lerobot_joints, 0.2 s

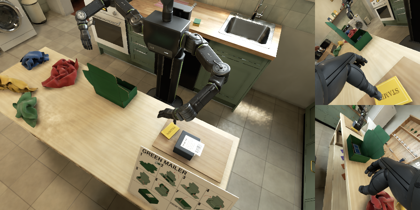R joints 64 119 -74 107 144 -60 -74, 312 -477 1002, 9 10 -99, 67 73 14, 35, tips 12 15 105, 18 63 105, 4 63 105, -11 63 102, -23 66 92. L joints 95 54 -107 73 136 -75 -88, 532 282 932, 0 -2 -100, 12 99 -2, 81, tips 13 9 104, 18 -88 104, 3 -88 105, -11 -89 102, -24 -87 86. Torso joints 690. Base. Camera 1031 438 1769, -53 -25 -81, -48 88 5
{"right_j1.pos": 63.6, "right_j2.pos": 119.1, "right_j3.pos": -74.0, "right_j4.pos": 107.4, "right_j5.pos": 143.6, "right_j6.pos": -60.3, "right_j7.pos": -74.4, "right_grip.pos": 44, "right_thumb_x.pos": 12.1, "right_thumb_y.pos": 15.2, "right_thumb_z.pos": 104.7, "right_index_x.pos": 17.7, "right_index_y.pos": 63.0, "right_index_z.pos": 105.4, "right_middle_x.pos": 3.7, "right_middle_y.pos": 63.0, "right_middle_z.pos": 105.3, "right_ring_x.pos": -10.8, "right_ring_y.pos": 63.3, "right_ring_z.pos": 101.9, "right_little_x.pos": -23.5, "right_little_y.pos": 65.6, "right_little_z.pos": 91.9, "left_j1.pos": 95.4, "left_j2.pos": 53.7, "left_j3.pos": -107.0, "left_j4.pos": 72.8, "left_j5.pos": 135.7, "left_j6.pos": -74.5, "left_j7.pos": -88.3, "left_grip.pos": 100, "left_thumb_x.pos": 12.9, "left_thumb_y.pos": 9.4, "left_thumb_z.pos": 103.6, "left_index_x.pos": 17.8, "left_index_y.pos": -88.0, "left_index_z.pos": 104.3, "left_middle_x.pos": 3.4, "left_middle_y.pos": -88.2, "left_middle_z.pos": 105.5, "left_ring_x.pos": -10.9, "left_ring_y.pos": -89.0, "left_ring_z.pos": 102.1, "left_little_x.pos": -23.6, "left_little_y.pos": -87.4, "left_little_z.pos": 85.9, "t1.pos": 690.1, "forward.pos": 0.0, "left.pos": 0.0, "turn_left.pos": 0.0}

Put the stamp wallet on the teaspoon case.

{"right_j1.pos": 63.6, "right_j2.pos": 119.1, "right_j3.pos": -74.1, "right_j4.pos": 107.4, "right_j5.pos": 143.6, "right_j6.pos": -60.3, "right_j7.pos": -74.5, "right_grip.pos": 44, "right_thumb_x.pos": 12.2, "right_thumb_y.pos": 14.8, "right_thumb_z.pos": 104.7, "right_index_x.pos": 17.8, "right_index_y.pos": 63.0, "right_index_z.pos": 105.7, "right_middle_x.pos": 3.7, "right_middle_y.pos": 63.5, "right_middle_z.pos": 105.4, "right_ring_x.pos": -10.8, "right_ring_y.pos": 64.0, "right_ring_z.pos": 102.6, "right_little_x.pos": -23.1, "right_little_y.pos": 65.9, "right_little_z.pos": 91.9, "left_j1.pos": 96.8, "left_j2.pos": 49.4, "left_j3.pos": -112.6, "left_j4.pos": 61.9, "left_j5.pos": 139.7, "left_j6.pos": -81.7, "left_j7.pos": -100.4, "left_grip.pos": 100, "left_thumb_x.pos": 12.9, "left_thumb_y.pos": 9.6, "left_thumb_z.pos": 103.7, "left_index_x.pos": 17.8, "left_index_y.pos": -88.3, "left_index_z.pos": 104.2, "left_middle_x.pos": 3.4, "left_middle_y.pos": -88.3, "left_middle_z.pos": 105.4, "left_ring_x.pos": -10.8, "left_ring_y.pos": -89.6, "left_ring_z.pos": 102.2, "left_little_x.pos": -23.5, "left_little_y.pos": -87.7, "left_little_z.pos": 86.4, "t1.pos": 690.8, "forward.pos": 0.0, "left.pos": -0.1, "turn_left.pos": 0.0}
